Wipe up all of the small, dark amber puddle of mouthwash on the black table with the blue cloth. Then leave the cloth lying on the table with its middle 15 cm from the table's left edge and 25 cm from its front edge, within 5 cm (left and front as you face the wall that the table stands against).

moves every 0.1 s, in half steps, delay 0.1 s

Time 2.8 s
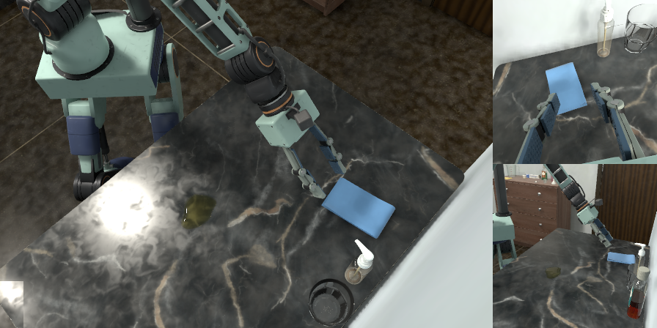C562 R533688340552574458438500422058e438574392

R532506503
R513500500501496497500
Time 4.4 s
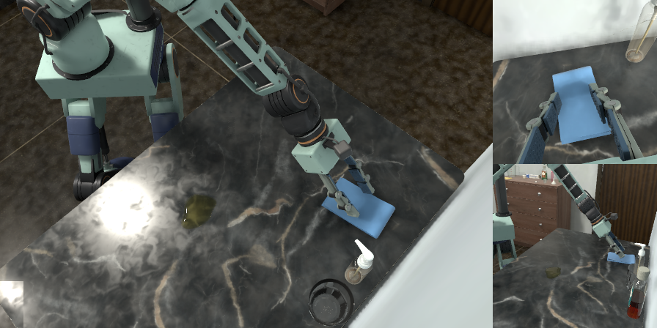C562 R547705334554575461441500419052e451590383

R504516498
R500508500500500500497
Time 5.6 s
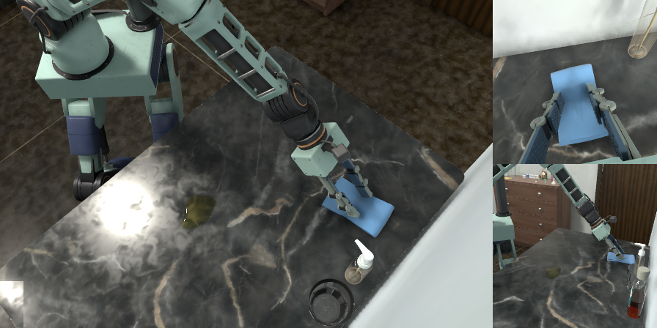C562 R547706335555574460441500419040e450591380

R484508514501500502490
R482508517501498502490
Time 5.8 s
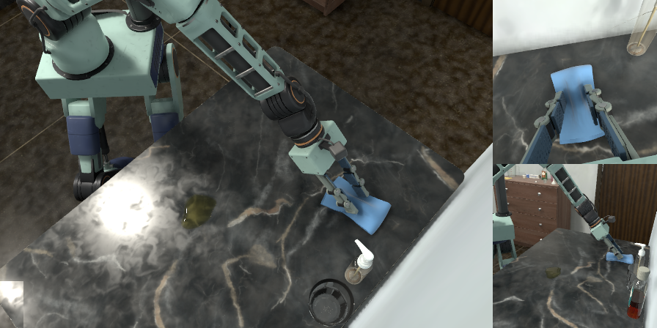C562 R545706337555574460441500419030e449590379

R467508524501498502490
R452508534504498503490
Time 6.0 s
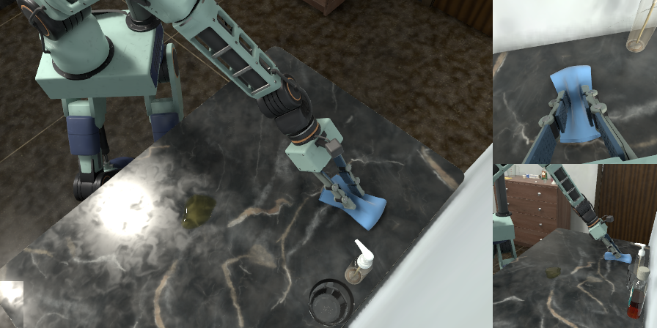C562 R543706339555574460442500419020e447589378

R433508540504498505500
R418506541505498506497
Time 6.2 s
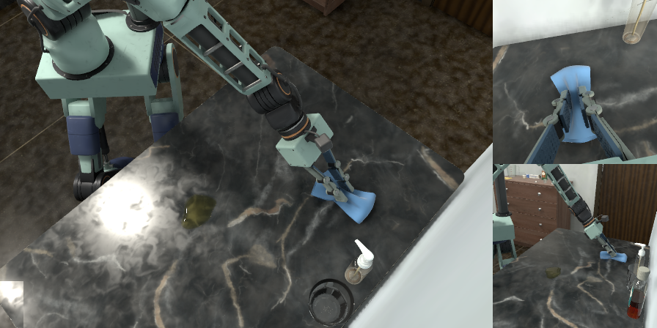C562 R534706344554575462443500418013e443586377

R403506533506496508500
R397508520504496509500
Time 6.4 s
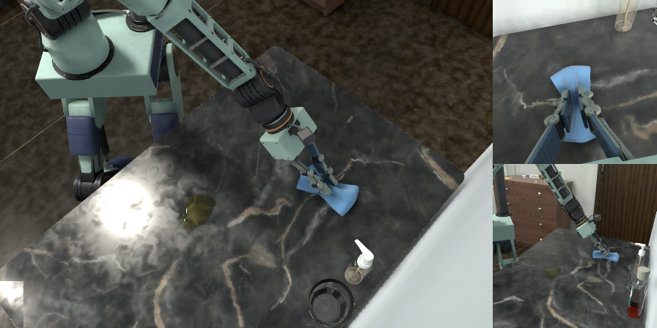C562 R526706346554576463443500418012e437582376

R390508510504496509500
R385508505507494510500
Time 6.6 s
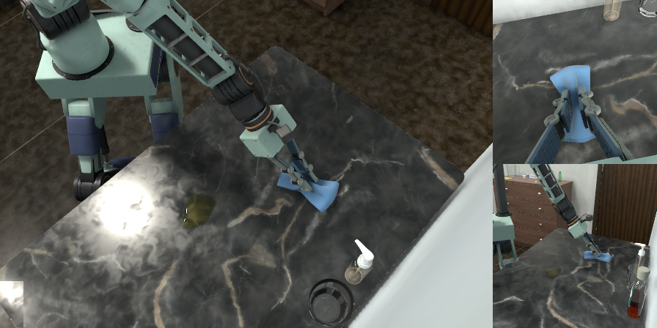C562 R516706347552578465445499417012e430578375

R382508503508494512500
R385508501507496510500
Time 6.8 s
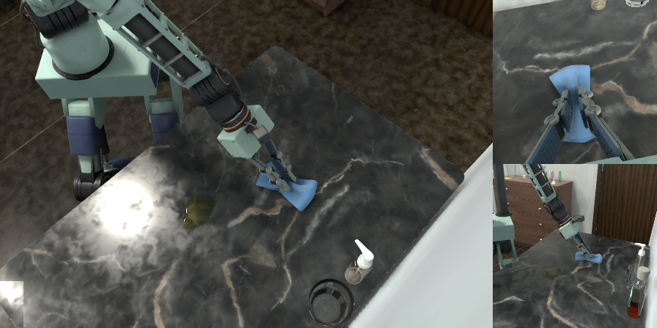C562 R503706347551580468447500415012e422575374

R385508499507496510500e422478488
R383508496507496510500e410486483
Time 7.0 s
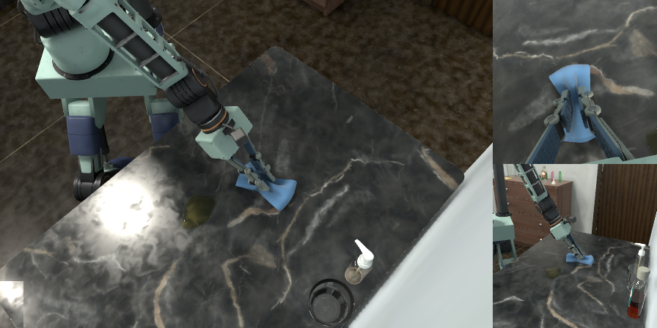C562 R492706347549582470448500415012e413572372

R390508488507496510500e407494480
R399508477504496509500e407500482
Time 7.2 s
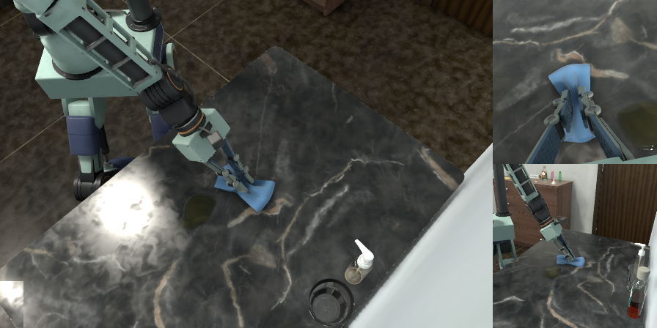C562 R480706346547584472449500414012e403572370

R412508460503496507500e416506482
R430508445e431510484
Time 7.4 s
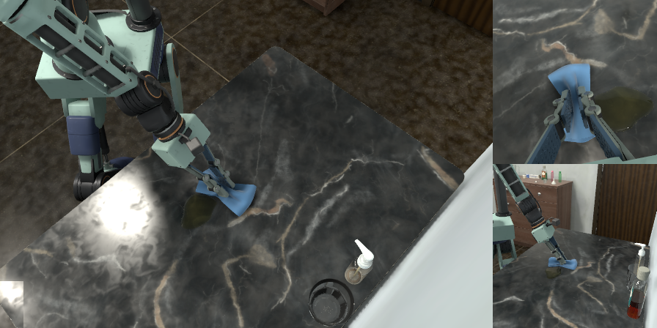C562 R471706342546585473451500413012e393572369

R445508435e448512483
R454508435e462512485
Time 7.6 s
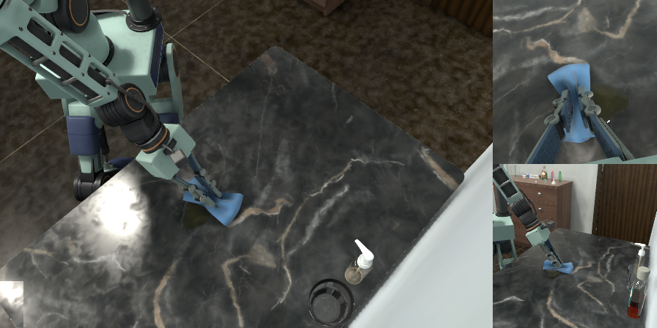C562 R466706335546585474451500413012e387573367

R469508435e480512485
R487508440e500510487
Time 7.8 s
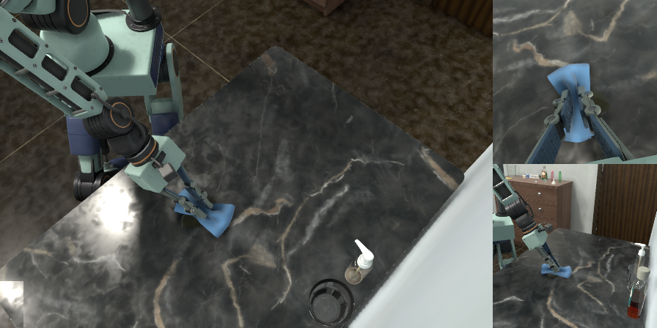C562 R462706328546585475451500413012e384574366

R514508460
R537508485
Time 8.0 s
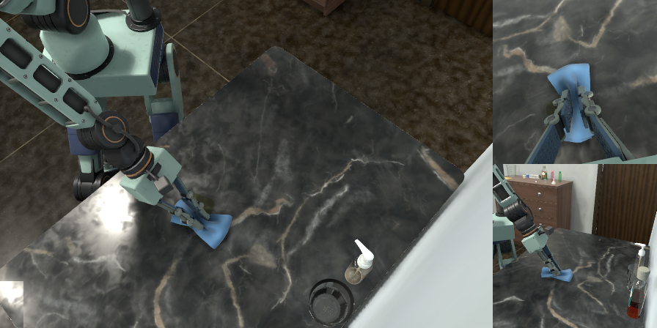C562 R463706324546585475451500413012e386575365

R544508514
R538508539
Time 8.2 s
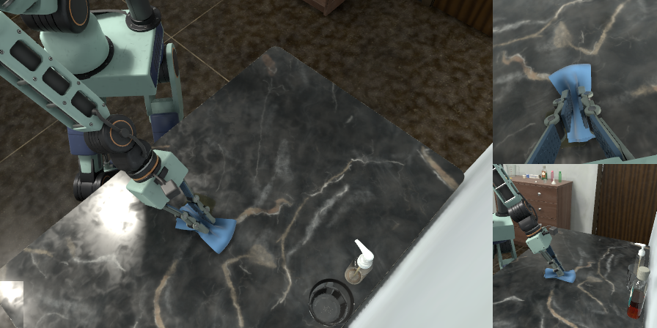C562 R468706324545585474450500413012e390574365

R518506558
R500508562
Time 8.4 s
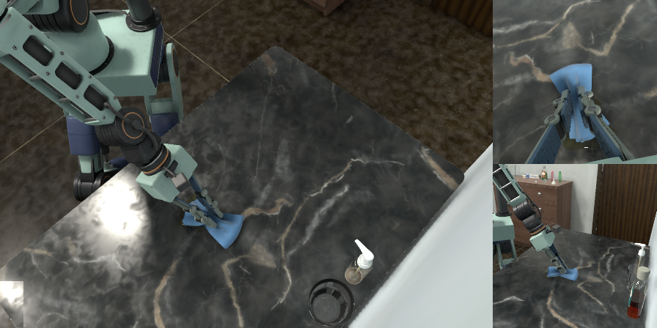C562 R470706330545585474451499413012e391574365

R475508545
R454508524
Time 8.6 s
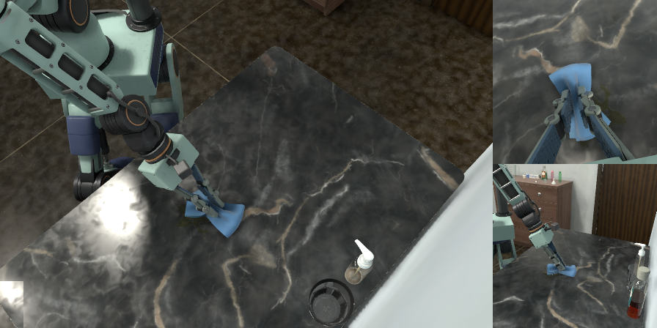C562 R468706334545585473451499413012e388574366

R445508495
R449508471
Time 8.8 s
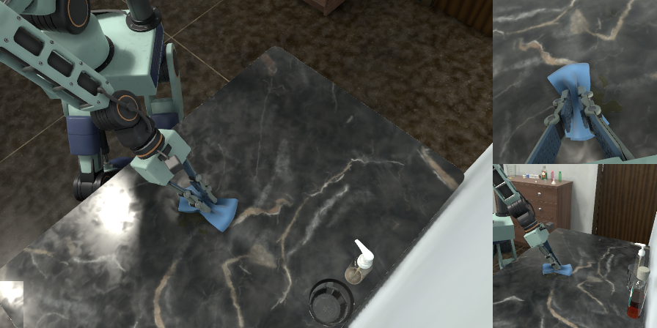C562 R463706334546585474451499413012e383574366

R465508454
R482508447
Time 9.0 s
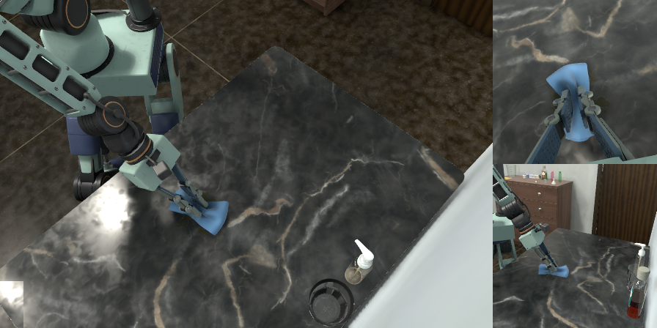C562 R459706330546585474451500413012e380574366

R513508467
R537506494
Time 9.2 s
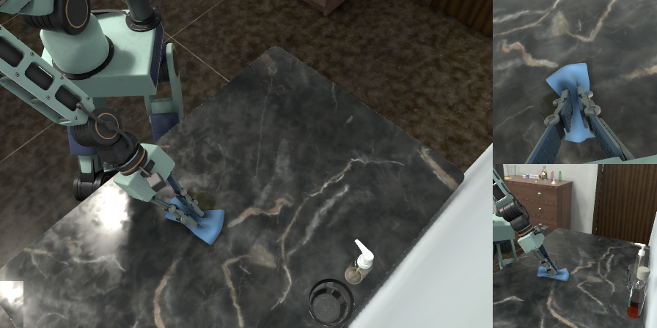C562 R460706326546585474451500413012e382574366

R542506524
R531508547
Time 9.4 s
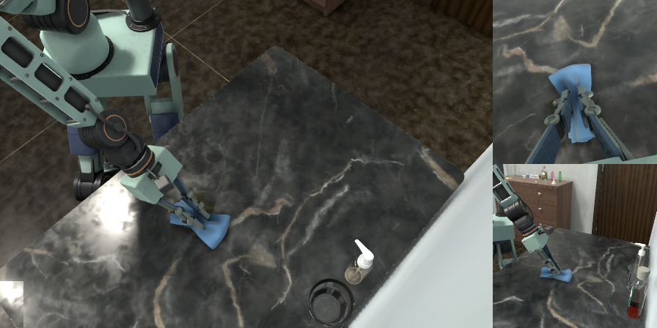C562 R464706327545585474451500413012e386574366

R508508560
R489508561
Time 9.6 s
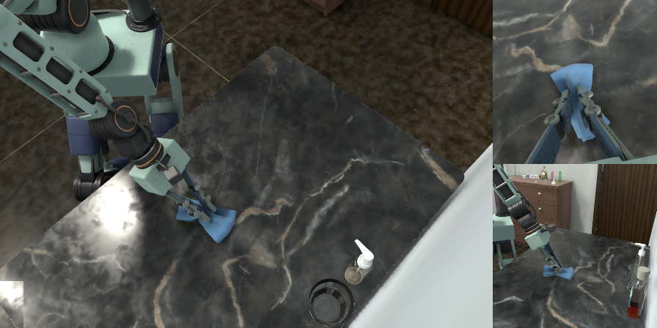C562 R465706334545585473451499413012e386574366

R466508545
R451508523
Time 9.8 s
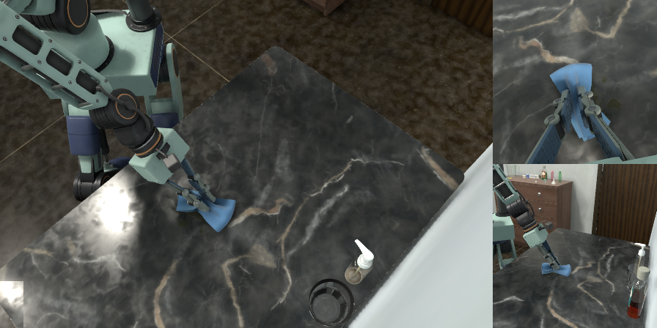C562 R463706338545585473451499413012e382574367

R445508495
R449508476
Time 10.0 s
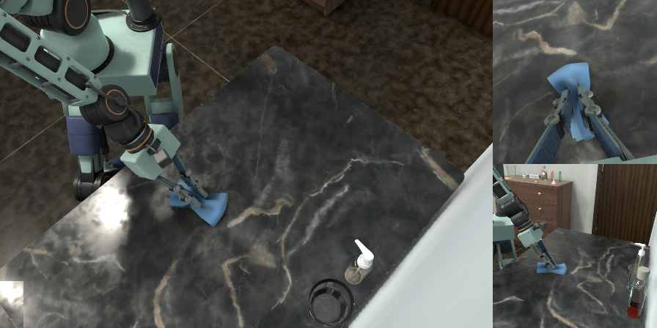C562 R458706338546585474451500413012e377574368

R466508479
hold
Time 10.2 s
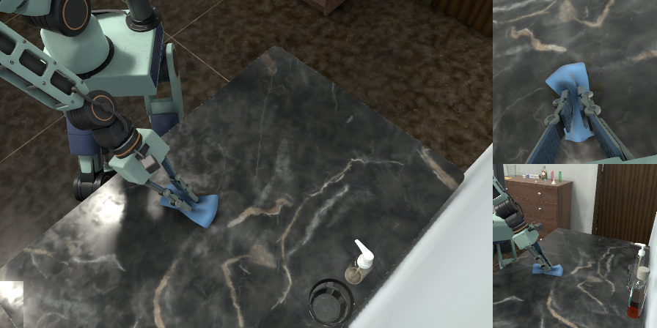C562 R454706335546585474451500413012e374574368

hold
hold
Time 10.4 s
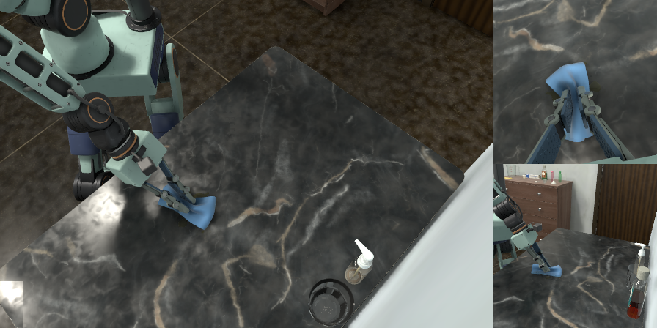C562 R454706335546585474451500413012e374574368

R494508474
R496508453
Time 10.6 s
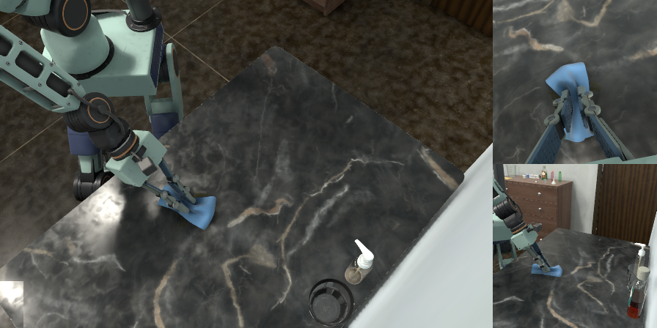C562 R454706333546585474451500413012e375574368

R515508462
R538506487
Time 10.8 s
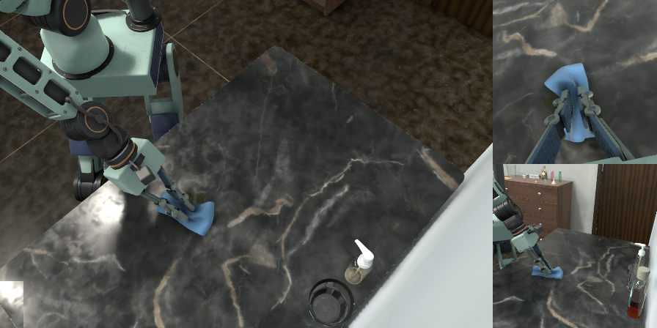C562 R455706329546585474451500413012e377574367

R543508517
R536508543
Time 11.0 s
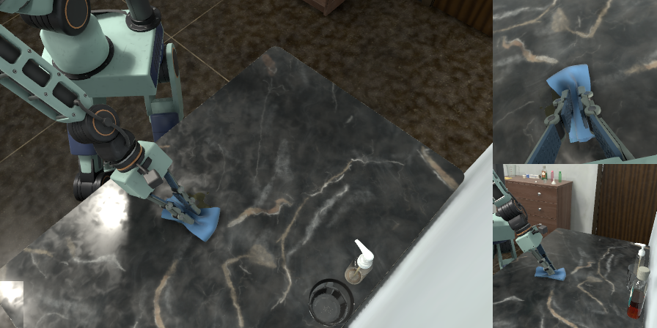C562 R459706330545585474451500413012e381574367

R517506559
R497508559
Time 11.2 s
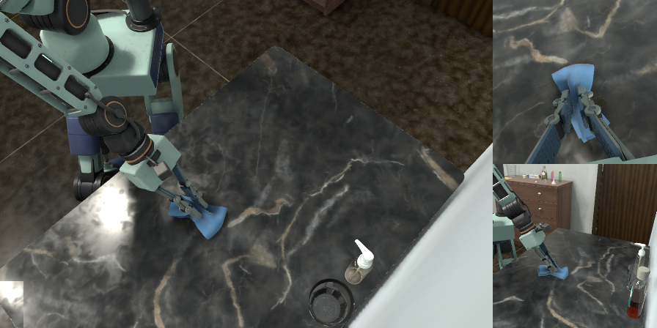C562 R462706335545585473450499413012e382574367

R470508545
R452508525
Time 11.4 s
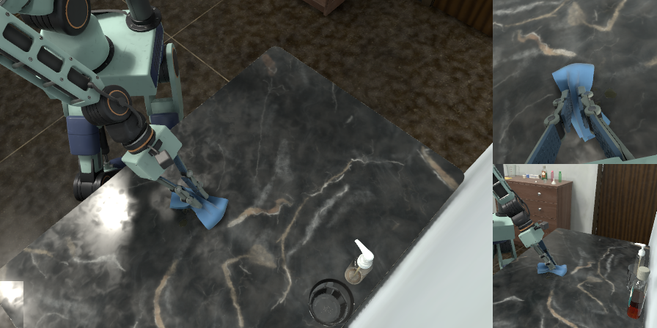C562 R459706340545585473451499413012e379574368

R446508494e448508507
R451508470e455510503
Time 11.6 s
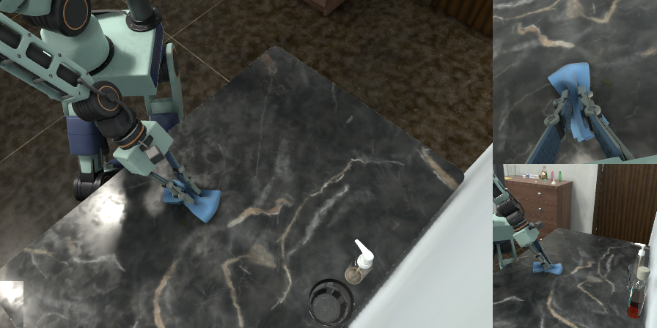C562 R454706340546585474451499413012e373574369

R454508449e472506502
R461508436501500502505e490504498
